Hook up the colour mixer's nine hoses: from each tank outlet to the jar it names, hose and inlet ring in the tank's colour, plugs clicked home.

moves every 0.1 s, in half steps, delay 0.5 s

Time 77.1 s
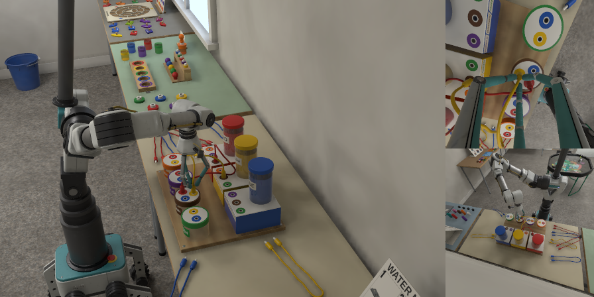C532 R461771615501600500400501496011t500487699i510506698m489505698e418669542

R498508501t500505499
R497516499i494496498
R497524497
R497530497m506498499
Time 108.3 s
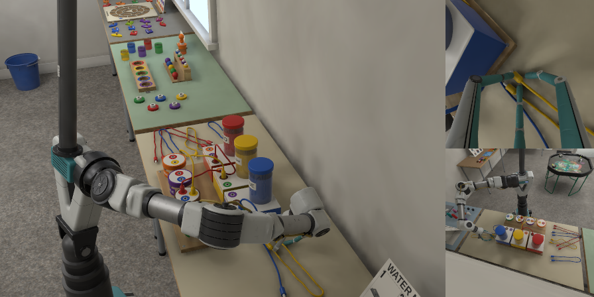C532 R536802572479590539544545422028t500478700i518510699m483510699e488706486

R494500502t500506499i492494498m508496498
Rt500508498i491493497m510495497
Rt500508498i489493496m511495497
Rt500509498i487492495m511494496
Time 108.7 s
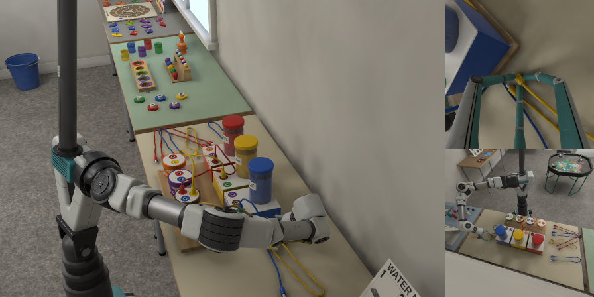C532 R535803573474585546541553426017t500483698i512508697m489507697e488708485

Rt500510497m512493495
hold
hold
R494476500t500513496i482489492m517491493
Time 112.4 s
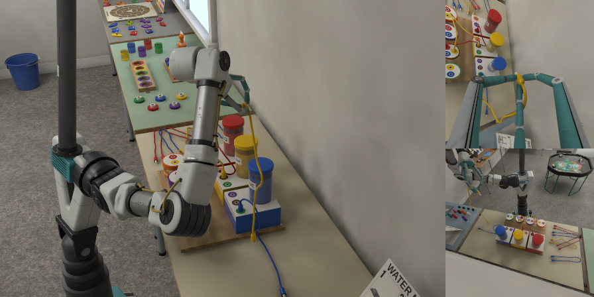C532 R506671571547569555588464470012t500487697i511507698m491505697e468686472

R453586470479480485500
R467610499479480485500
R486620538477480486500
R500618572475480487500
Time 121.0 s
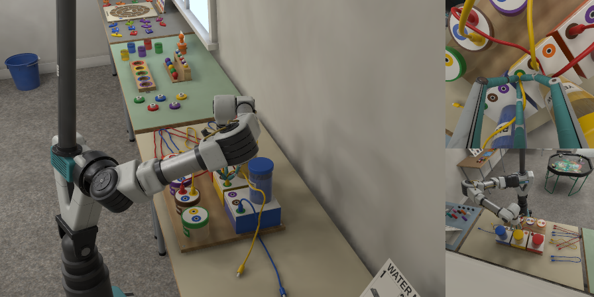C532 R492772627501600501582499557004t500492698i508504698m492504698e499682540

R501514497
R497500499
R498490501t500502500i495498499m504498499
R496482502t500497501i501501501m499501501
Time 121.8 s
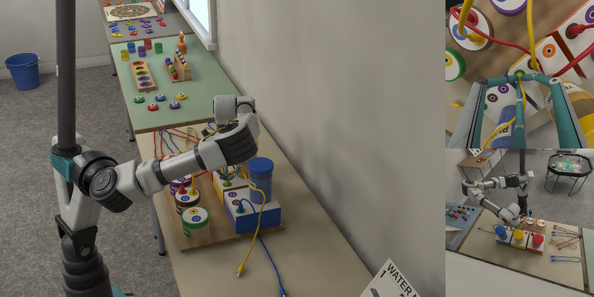C532 R492773627500600501582499557005t500491698i508504698m492504698e499682540

R496412502t500485500i513508500m481512500
R496388502m482511499
R496366502m488508499
R497358497498504501500t500504500i496498500m501500500e474454496
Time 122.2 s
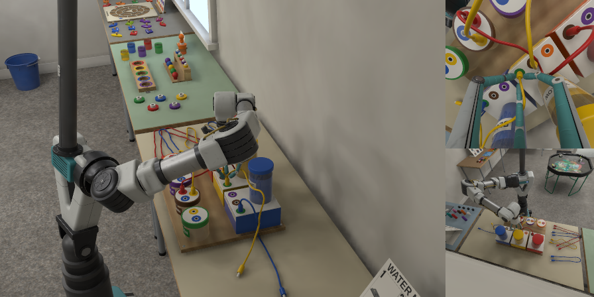C532 R492769627500600500582500557018t500484700i514508699m487507699e499680540

R499368481496522502500t500509500i494496500m508495501e476460488
R500392463494544502500t500505500i496497500m509494501
R503426449492566501500t500505500i496497500m510494500
R505456444490582502500t500501500i499499500m501499500
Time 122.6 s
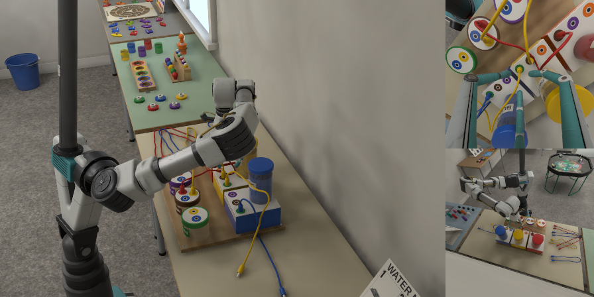C532 R492754627500600500582499557053t500469700i526515700m467519699e497676538

R507478443487592501500t500507498i492495498m506496498
R507488445485594500500t500502500i498499500m502499500e490490472
R505494444484594498500m504498500
R504496442486594497500m503499501
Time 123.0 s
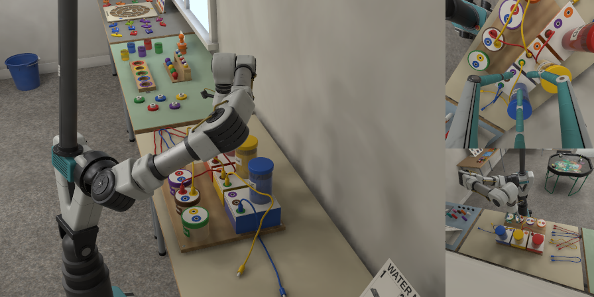C532 R492733624499600499590501544040t500476700i521512699m474515700e492668536

R505500439485594495500t500502499i497498499m503498499
R506500437484594494500t500499500i500501500m502499500
R506504437482594492500t500499500i500501500
R505506435481594491500i502501501e489498463
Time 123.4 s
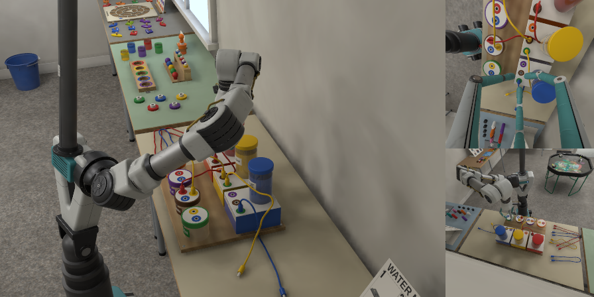C532 R494729613496600492600503492029t500481699i517509699m479512699e489664531

R506510432480594489500
R506514430479592487500
R506518430479592485500
R506520430479592485500
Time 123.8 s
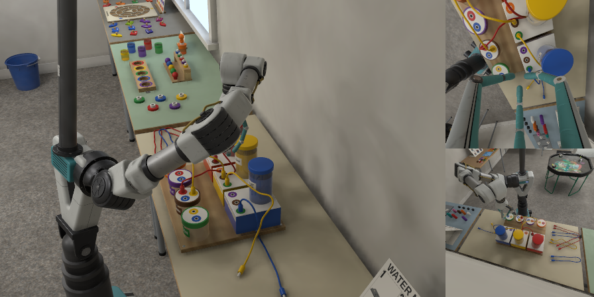C532 R495729602493599487580498440027t500480699i516509699m482510699e486662525

R506524430480592482500
R506528430479592481500e489506463
R506534432476590480500
R507538434476590480500
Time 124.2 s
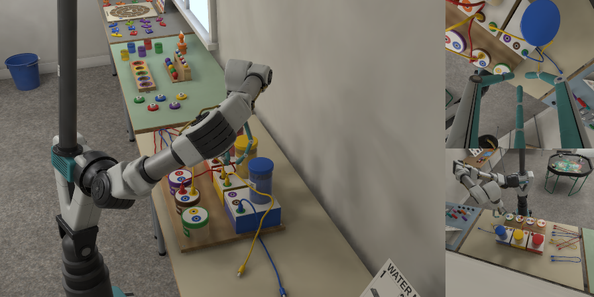C532 R496731590490597480536485408029t500479699i518510700m482510699e483661518

R506544437476590478500
R505550439475590476500
R505558439475588476500
R506568441474588474500
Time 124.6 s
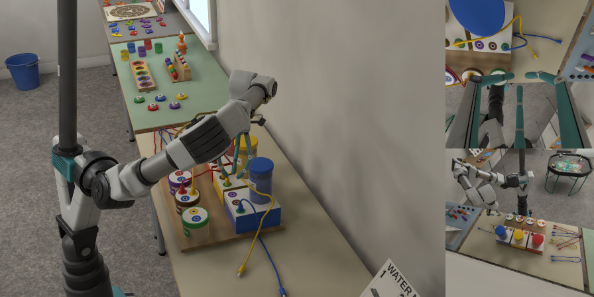C532 R498736578487596475481473406029t500479699i518510700m482510699e480660512

R505586439474584474500
R505606439474580474500
R505626444477566477500
R504636453482550482500e538540508
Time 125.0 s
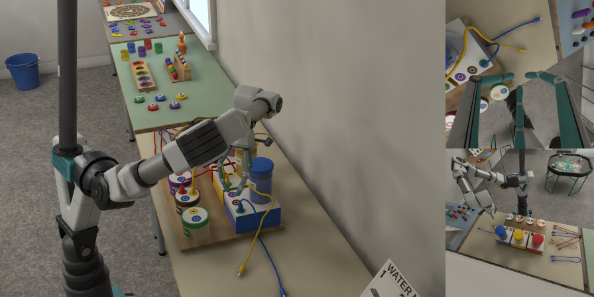C532 R499744566484594469433466434029t500479699i518510700m482510699e478660507

R501634465488530488500
R499626477495516493500
R498606486
R499586492
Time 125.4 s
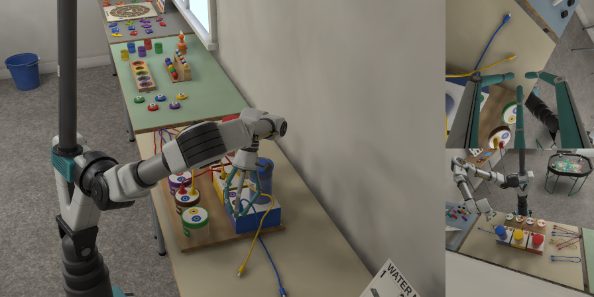C532 R500759556481591463406472480029t500479699i518510700m482510699e478660506

R498560496
R497542499
R496524502
R496512502
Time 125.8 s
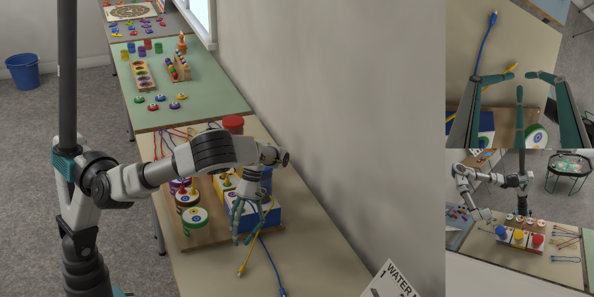C532 R501782549480590460403477499029t500479699i518510700m482510699e485667509

hold
hold
hold
R507502495493504503500t500498500i502501500m499501500
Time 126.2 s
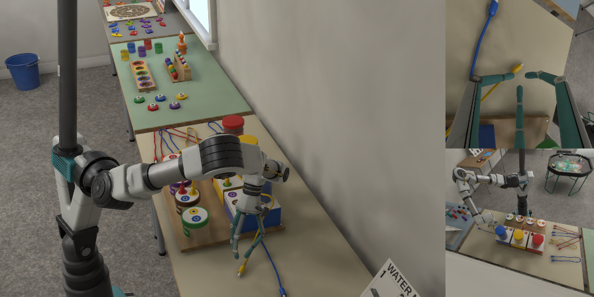C532 R501793549480590461403478499029t500479699i518510700m482510699e489672511

R515510489484506509500
R522514486479508511500i501501500
R521518487479508511500
R511520485484506509500
R497524482
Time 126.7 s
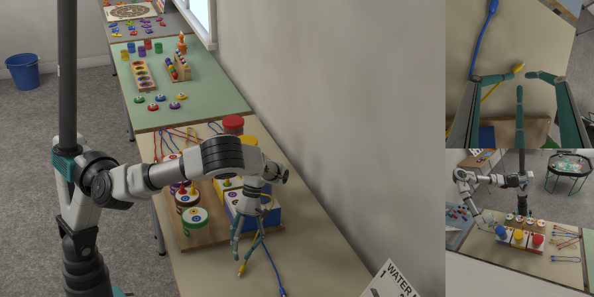C532 R501795549480590461402478499029t500479699i518510700m482510699e490673512

R490524482
R489518485t500502500i498499500m502499500
R492512490t500503500i495497499m504497499
R494508496t500507498i490494497m510494497
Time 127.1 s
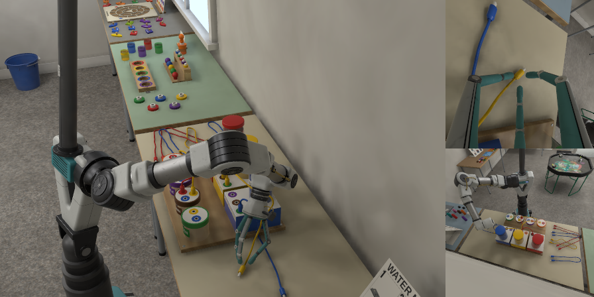C532 R505797546472583452404472507032t500477699i519511700m481511699e494675520

Rt500501500i498499500m501499500
Ri503502501m498501501
Rm495503502
Ri499500500m500500501
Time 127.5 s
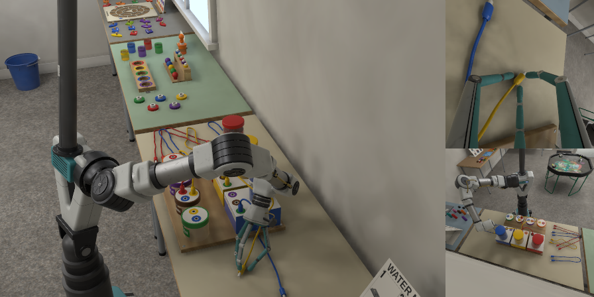C532 R504801543471582450405471508030t500478699i518511700m482511699e496678522

Rt500505499i491495498m508495498
Rt500511497i484491495m515491495
Rt500514495i483490493m517490493
Rt500509497i487492495m511493496
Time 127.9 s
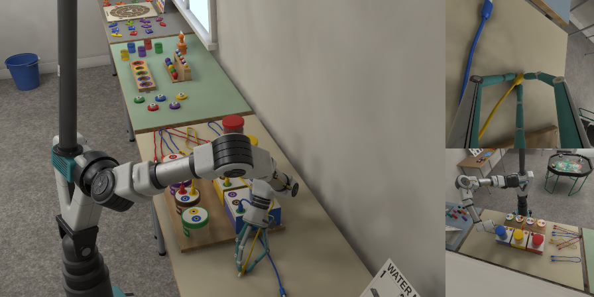C532 R503802543471582450405471508024t500481699i516509699m484509699e496679522

Rt500510497i486492495m512491495
Ri487493495m512489494
hold
hold
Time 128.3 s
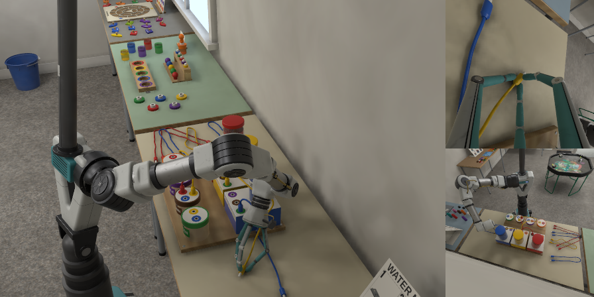C532 R503802543471582450405471508015t500484698i511507698m489507698e496679522

hold
R498476501t500517494i479488491m520484490
R498450501t500522491i472485487m527480485
R496412502t500523491i475486488m527479485
